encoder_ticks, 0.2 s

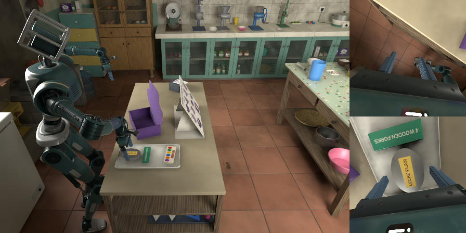R joints 88 61 -124 124 56 -62 92, 357 -272 47, 15 -7 -99, -31 -95 2, 110. L joints 78 98 -79 121 87 -77 23, 351 439 215, 20 -1 -98, -1 -100 1, 60. Torso joints 424. Base. Camera 301 -1350 980, 25 79 -55, 95 -31 -1
3047,2746,638,3455,2688,1339,3093,110,2935,3167,1146,3425,3035,1167,2310,60,424,0,0,2048

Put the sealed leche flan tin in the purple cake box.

2995,2734,656,3423,2661,1356,3095,72,2935,3167,1145,3425,3034,1168,2310,60,425,0,0,2048
